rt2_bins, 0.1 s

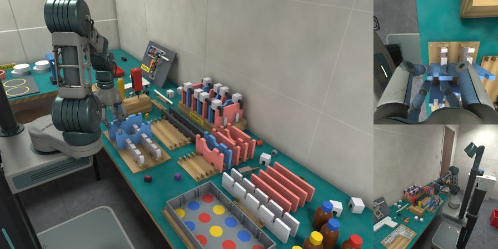R 295 77 94, -1 0 -100, 69 -72 -1, 38, tips 0 -28 158, 28 0 157, 0 28 157, -28 0 157. Base. Camera -9 -923 699, 48 70 -53, 83 -56 1

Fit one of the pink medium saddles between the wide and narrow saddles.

0 131 124 136 128 128 122 196 128 128 128 128 128 128 128 128 128 128 128 128 128 128 128
